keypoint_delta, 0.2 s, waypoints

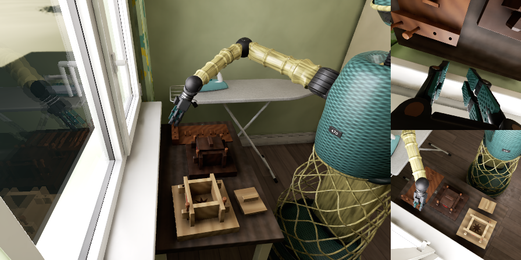R -113 630 1053, -47 88 -6, 12 0 -99, 40. Camera 1557, 0 55 83, 100 -1 0

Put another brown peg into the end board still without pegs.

R492501551499501500498500500
